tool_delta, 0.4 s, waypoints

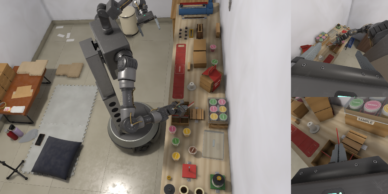R 101 1546 963, 63 62 47, 60 0 -80, 1. L -105 1083 1293, 32 50 -81, -95 11 -30, 110. Camera 2461, -11 81 57, 99 13 0

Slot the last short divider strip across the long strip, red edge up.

R490466487459501532499 L500500500
